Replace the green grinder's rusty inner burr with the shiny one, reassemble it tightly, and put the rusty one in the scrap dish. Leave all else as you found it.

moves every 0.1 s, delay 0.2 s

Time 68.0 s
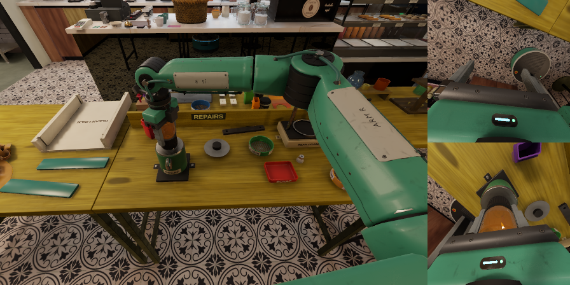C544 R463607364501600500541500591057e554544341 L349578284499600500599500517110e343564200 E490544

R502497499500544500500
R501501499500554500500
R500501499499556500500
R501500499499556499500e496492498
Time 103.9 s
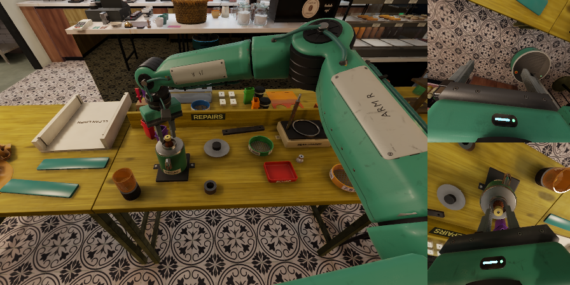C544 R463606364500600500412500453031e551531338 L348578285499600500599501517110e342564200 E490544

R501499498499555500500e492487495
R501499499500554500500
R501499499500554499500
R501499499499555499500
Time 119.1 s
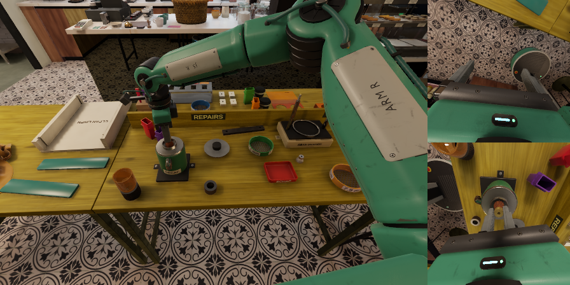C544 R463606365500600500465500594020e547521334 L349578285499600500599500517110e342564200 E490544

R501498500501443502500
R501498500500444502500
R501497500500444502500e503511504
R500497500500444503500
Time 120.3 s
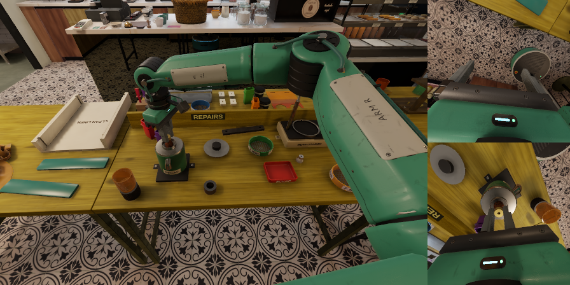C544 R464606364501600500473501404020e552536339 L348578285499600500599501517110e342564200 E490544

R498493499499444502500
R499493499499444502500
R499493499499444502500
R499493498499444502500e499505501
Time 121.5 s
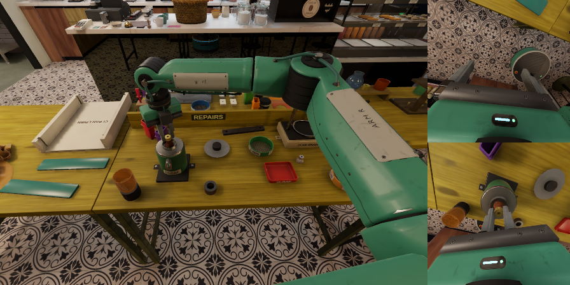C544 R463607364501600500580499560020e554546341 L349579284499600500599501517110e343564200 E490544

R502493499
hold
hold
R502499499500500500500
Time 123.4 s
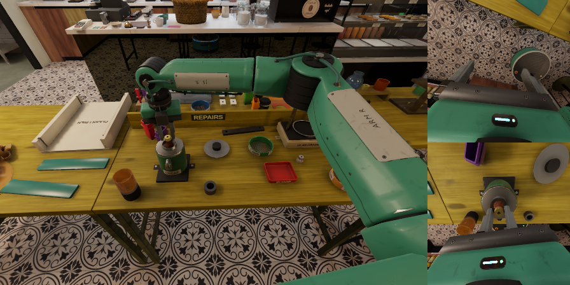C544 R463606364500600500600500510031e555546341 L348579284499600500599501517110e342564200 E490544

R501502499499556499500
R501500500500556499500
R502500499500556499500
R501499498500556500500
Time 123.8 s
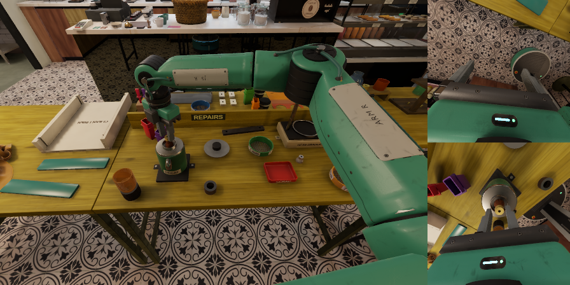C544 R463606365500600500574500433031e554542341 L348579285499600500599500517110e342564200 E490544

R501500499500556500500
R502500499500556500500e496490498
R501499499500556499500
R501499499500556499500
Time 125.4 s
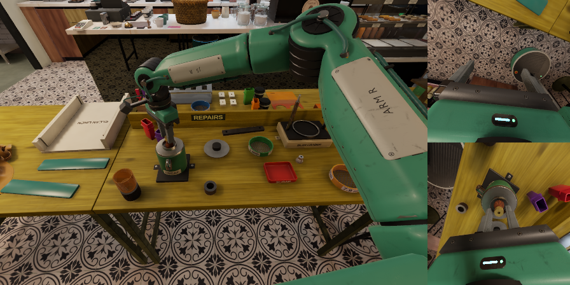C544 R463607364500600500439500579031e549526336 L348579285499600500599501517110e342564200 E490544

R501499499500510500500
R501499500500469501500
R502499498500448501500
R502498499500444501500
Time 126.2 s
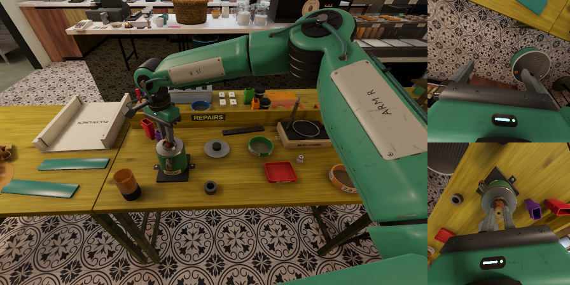C544 R463607364501600500411501545020e550528337 L348579285499600500599501517110e342564200 E490544

R500497500500444502500
R500497500500444502500
R500498500500444501500
R500498500500444501500
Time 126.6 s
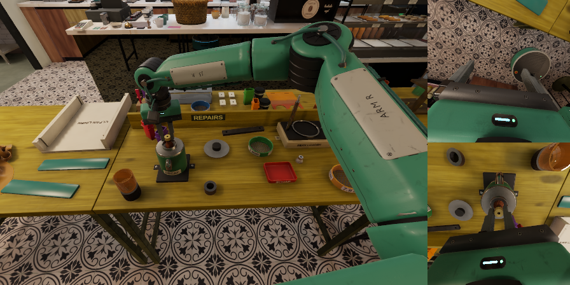C544 R463606364501600500407501464020e551533339 L348579285499600500599501517110e342564200 E490544

R500498500500444502500
R500498500500444502500e501509502
R500498500501444502500
R500498499501444502500
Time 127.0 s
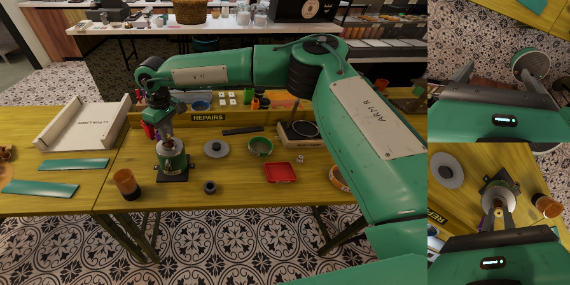C544 R463606364501600500454500411020e553537340 L348579285499600500599501517110e342564200 E490544

R499498499500444502500
R499498499500444501500
R501500499501444501500e498506501
R502499499501444501500
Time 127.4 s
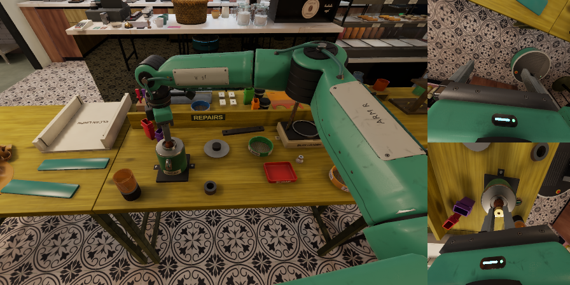C544 R463605365500600500544500410020e554541341 L348579285499600500599500517110e342564200 E490544

R502499499500444500500
R501499499500444500500
R501499499500444501500
R501499499501444501500
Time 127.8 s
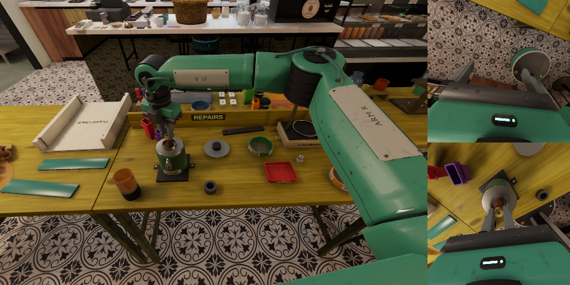C544 R463605365500600500596500472020e554543341 L348579285499600500599501517110e342564200 E490544

R501499499501444501500
R502499499501444500500e498502500
R502499499500444500500
R501498499500448501500
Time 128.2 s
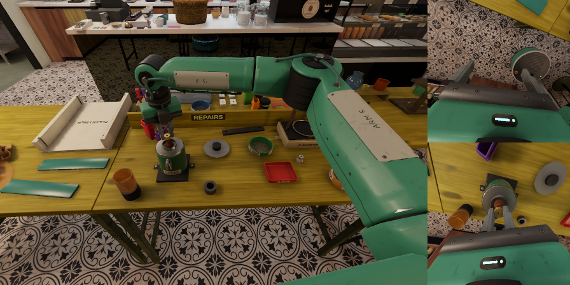C544 R463605364500600500586500552020e555546342 L348579285499600500599501517110e342564200 E490544

R501499499500467501500
hold
hold
hold
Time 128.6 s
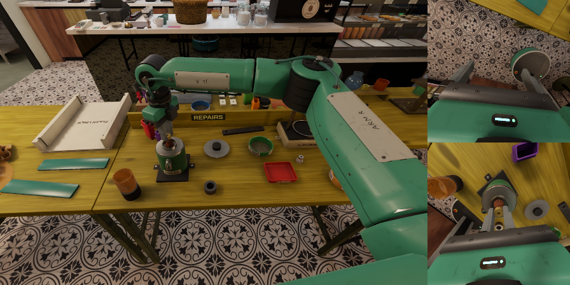C544 R463605364500600499541501591020e555547342 L348579285499600500599501517110e342564200 E490544

R501495500
R502491499
R508488498
R518488497500501500500
R532490495500503500500
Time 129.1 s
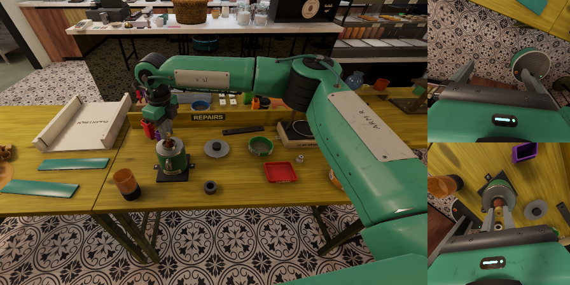C544 R463604364500600500541500591020e555547342 L348579285499600500599501517110e342564200 E490544

R543493493500504500500
R550495492500505500500
R552498491500505500500e548497495
R551503491500506500500e546500493
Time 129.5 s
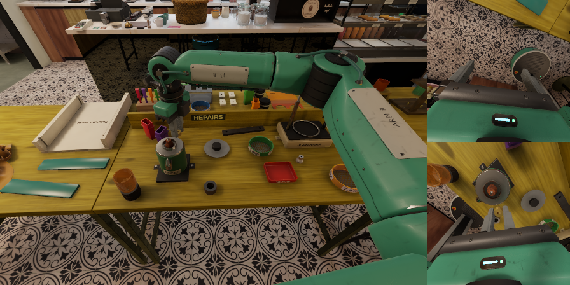C544 R473600363500600500544500590020e567544342 L349579285500600500599500517110e343564200 E490544

R547509492499506499500e542504492
R540518494499505499500e533510493
R531526495500504500500e526513494
R522537496500505500500e519517496
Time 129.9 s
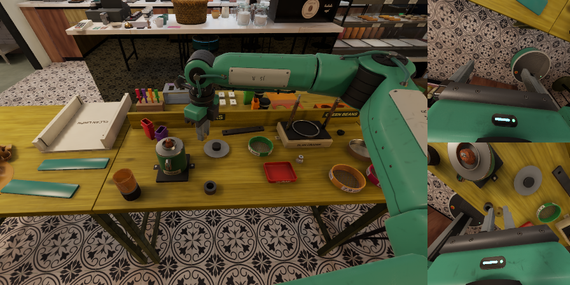C544 R496602359500600500552500586020e588545339 L348579285499600500599500517110e342564200 E490544

R514544497500506500500
R507550498500506500500
R503551499500505500500
R501547499500504500500
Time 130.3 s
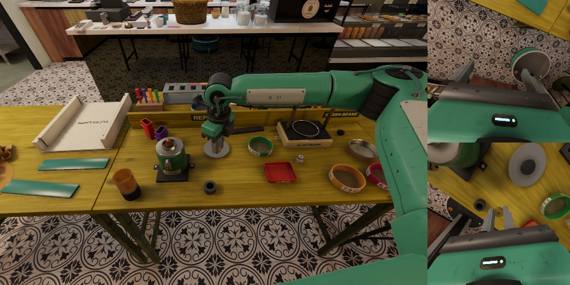C544 R506617358500600500558500581020e597552337 L348579285499600500599501517110e342564200 E490544

R501540499500504500500
R501530499
R501520499
R501512499
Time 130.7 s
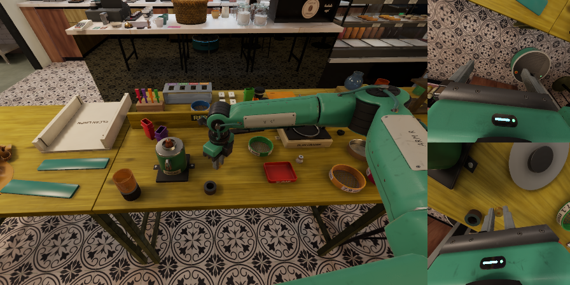C544 R507637358501600499563500577020e596562337 L348579285499600500599501517110e342564200 E490544

R501508499
R500504499
hold
hold
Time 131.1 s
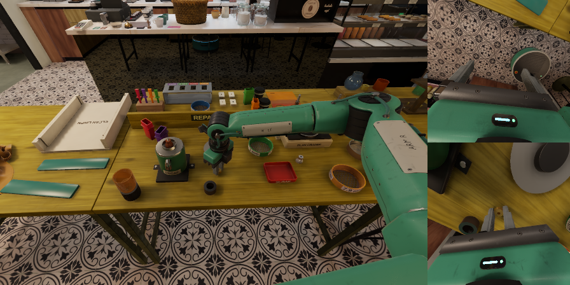C544 R507644358501600500564500577020e595566337 L348579285499600500599501517110e342564200 E490544

hold
R501500499
R501502499
R501504499
R501499499
hold
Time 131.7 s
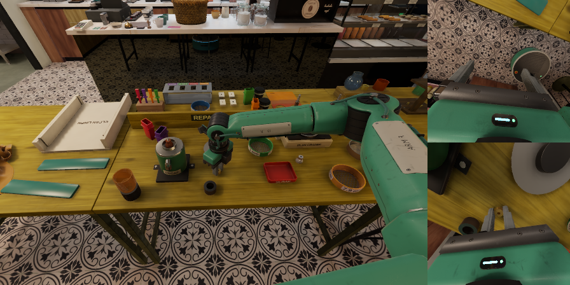C544 R506645358500600500564500577020e595566337 L348579285499600500599501517110e342564200 E490544

R501499500
hold
hold
hold
R501499499500500501514
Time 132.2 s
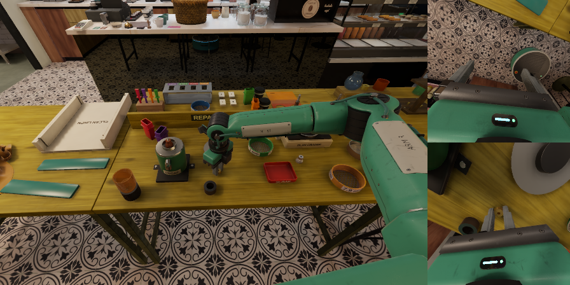C544 R507645358501600500564500577020e595566337 L348579285499600500599501517110e342564200 E490544

hold
hold
hold
R501497500
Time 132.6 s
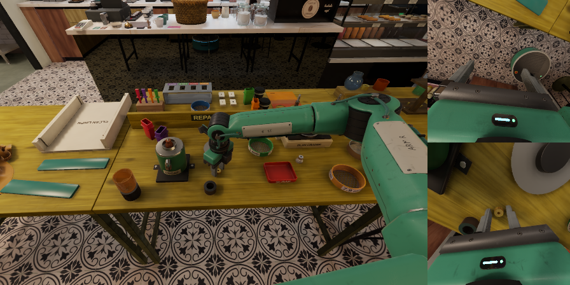C544 R507645358500600499564501577034e595566337 L348579285499600500599501517110e342564200 E490544

R501490500501500500500
R501480500
R501467499
R502456499
R502450499
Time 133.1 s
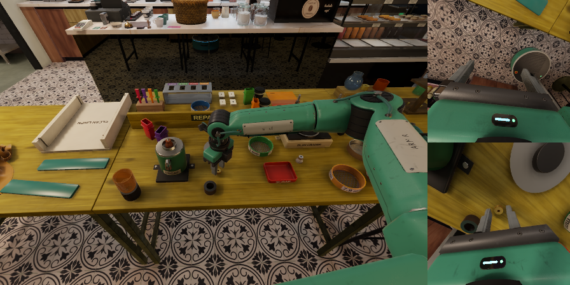C544 R507642358500600500564500577034e596564337 L348579285499600500599501517110e342564200 E490544

R500448500500501500500
R497448500
R493451501e491474501
R486457502
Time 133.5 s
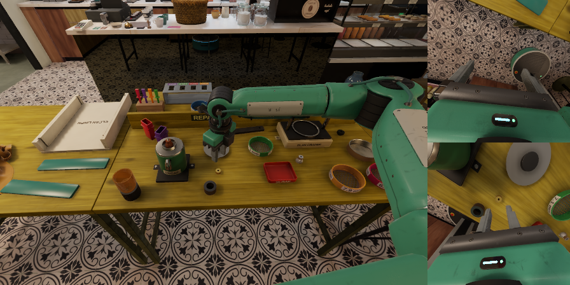C544 R506620358500600500564500577034e598555336 L348579285499600500599501517110e342564200 E490544

R477466503
R469476504
R462484506500501500500
R454492507
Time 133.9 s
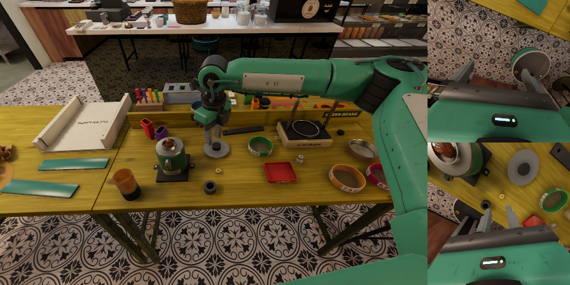C544 R500602359500600500565500576034e592545338 L348579285499600500599501517110e342564200 E490544

R451497507
R452501506
R457503505
R465505504
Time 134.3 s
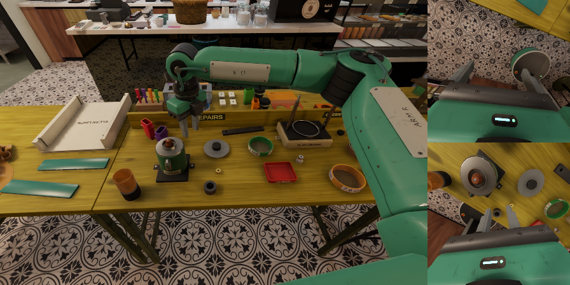C544 R484598362500600500565500576034e573544341 L348579285499600500599501517110e342564200 E490544

R475506504
R487509502e484502499
R495509500e491503500
R499505500500501501500e497502500
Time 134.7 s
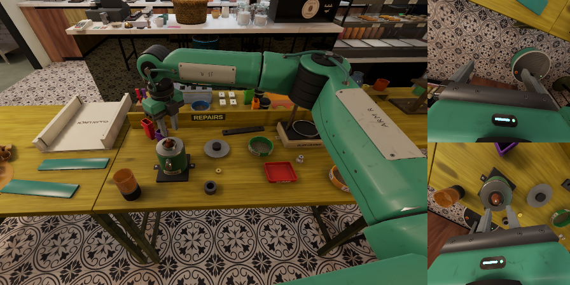C544 R465600364500600500565500576034e557545342 L348579285499600500599501517110e343564200 E490544

Re498502500
hold
hold
hold
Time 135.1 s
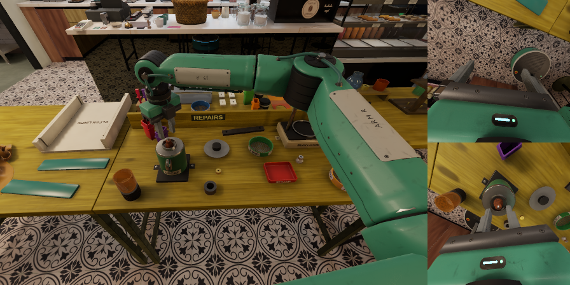C544 R463603365499600500566500575034e555546341 L348579285499600500599501517110e342564200 E490544

hold
R501508498
R501516498500500499500
R501518498
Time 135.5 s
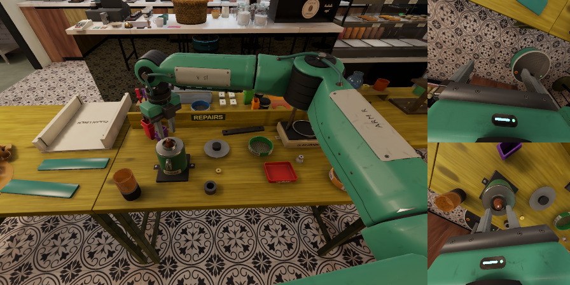C544 R463603365499600500566500575034e555546341 L348579285499600500599501517110e342564200 E490544

R500514499
R500507498
hold
R502499499
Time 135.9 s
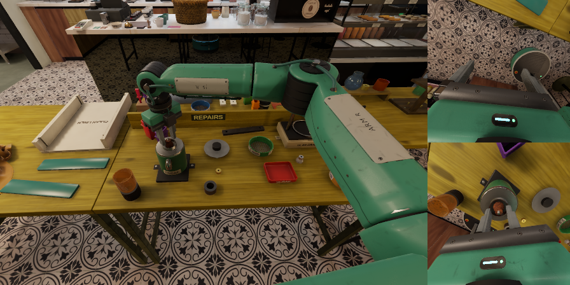C544 R463610364500600500566500575034e554549342 L348579285499600500599501517110e342564200 E490544

R502499500500500500466
hold
hold
hold
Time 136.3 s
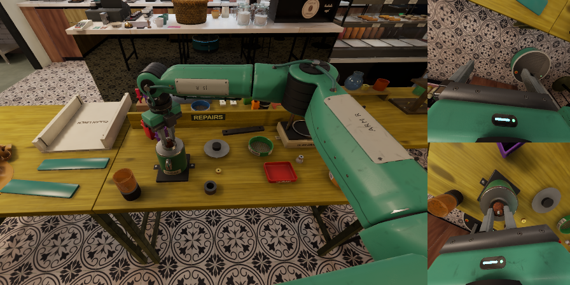C544 R463610364500600500566500575017e554550342 L348579285499600500599501517110e342564200 E490544

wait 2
R501489499
R501479499
R501467499
R503461499
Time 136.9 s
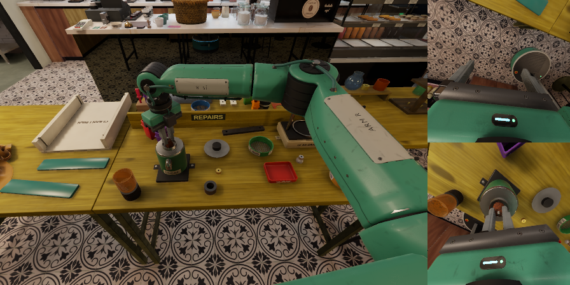C544 R463610364501600500566500575016e555549342 L348579285499600500599501517110e342564200 E490544

R510457498
R520465497501501500500
R537475497501503500500
R548501496500503500500
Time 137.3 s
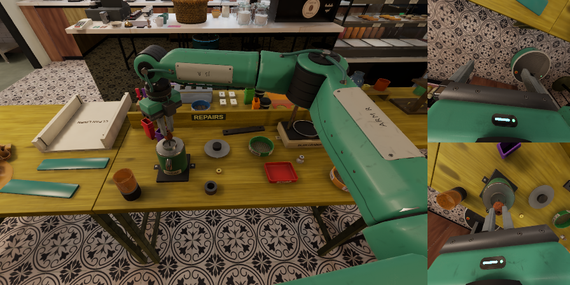C544 R466597364500600500566500575016e557544341 L349579284500600500599500517110e343564199 E490544

R554507496499503500500
R556504495499504499500e552501494
R557498494500505499500e553497490
R558498493500504500500e553499487
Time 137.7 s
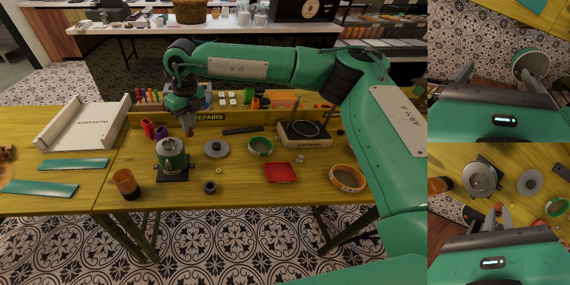C544 R485596362500600500569500572016e574543340 L348579285499600500599501517110e342564200 E490544

R558499494500504500500
R558500495500505499500
R558500495500505499500
R557499494500504500500
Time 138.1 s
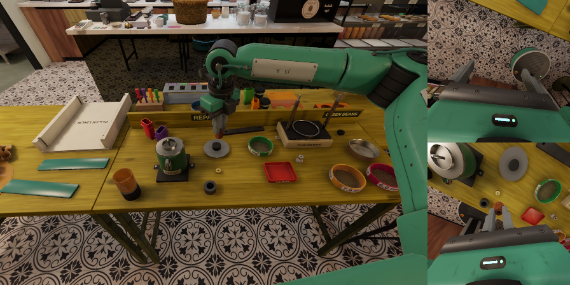C544 R509595360500600501574500567016e597542335 L348579285499600500599500517110e342564200 E490544

R557498494500504500500e547505473
R558499494500505499500e543503471
R557500494499505499500e543504468
R556501495499504500500e539507467
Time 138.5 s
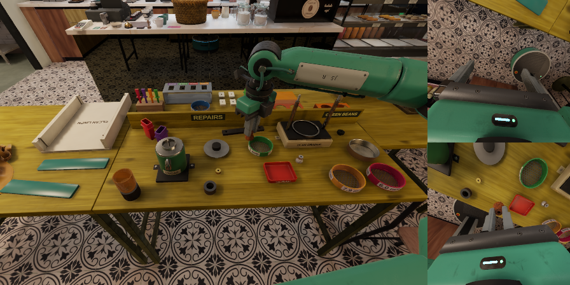C544 R534596358500600501578500562016e619545324 L348579285499600500599500517110e342564200 E490544

R551507495500504500500e535511468
R545515495500504500500e529512471
R535526496500504500500e520512478
R526535498500504500500
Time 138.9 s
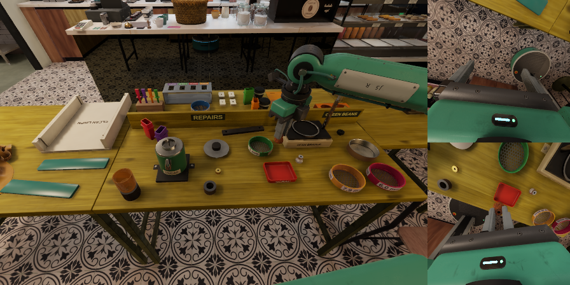C544 R556598356500600500582500557016e636548310 L348579285499600500599500517110e342564200 E490544

R516545498500503499500
R508550499500503500500
R503547499500503500500
R501539499501503500500
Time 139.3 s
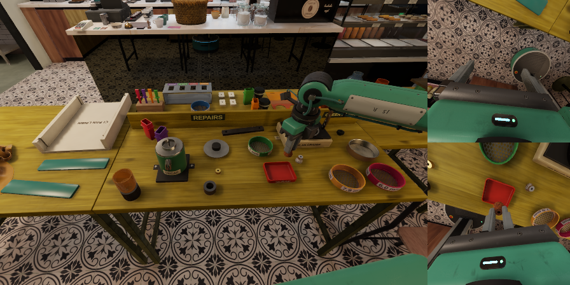C544 R566615355500600500585500553016e643554302 L348579285499600500599501517110e342564200 E490544

R500529499501502500500
R500520499e498505503
R500510499e498500503
R500504499
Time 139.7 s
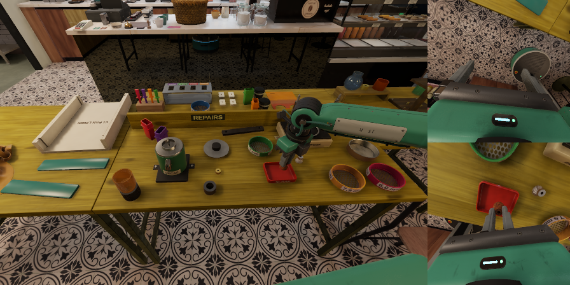C544 R567631355500600500587500549016e643560303 L348579285499600500599501517110e342564200 E490544

hold
hold
hold
R501507499
R501515499
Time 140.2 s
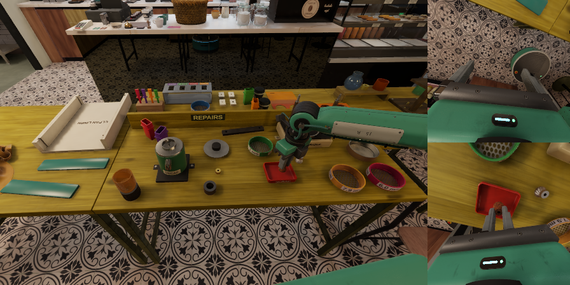C544 R566633355500600500587500549016e642560303 L348579285499600500599501517110e342564200 E490544

R501516499
R501512499
R500507499
hold
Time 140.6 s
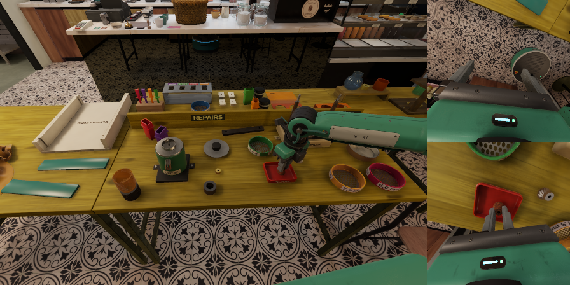C544 R567638355500600500587500549016e642561304 L348579285499600500599501517110e342564200 E490544

hold
hold
R501500500500500500500
hold
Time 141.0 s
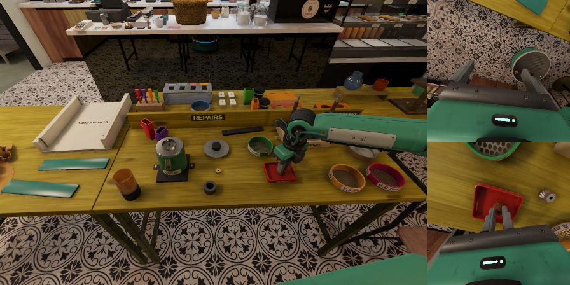C544 R567639356501600500587499549016e642562304 L348579285499600500599501517110e342564200 E490544

hold
hold
R501499499
hold
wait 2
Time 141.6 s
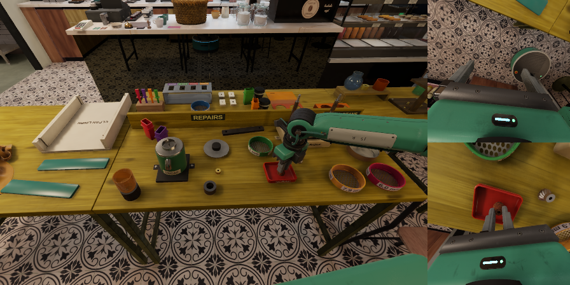C544 R567639356501600500587499549016e642562304 L348579285499600500599501517110e342564200 E490544

hold
R500499499500500500514
hold
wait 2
R501498499
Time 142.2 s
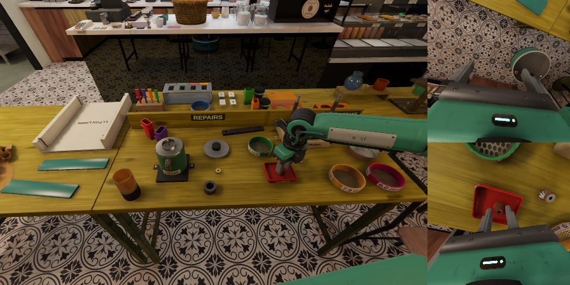C544 R567639356501600500587499549030e642562304 L348579285499600500599501517110e342564200 E490544

R500495498500500501500
R500491498
R501487499
R504484501500502500500
R508484505500504500500
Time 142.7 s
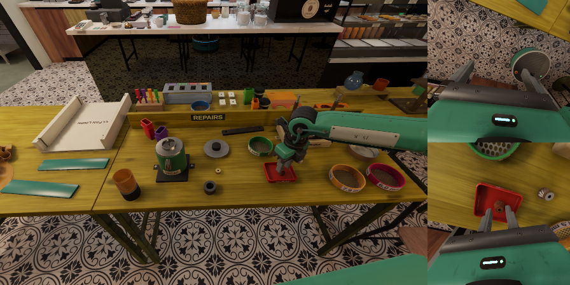C544 R567637355500600500587500550030e642561304 L348579285499600500599501517110e342564200 E490544

R516487511500507500500
R526491518500510500500
R533495522500512500505
R536499524500513500500
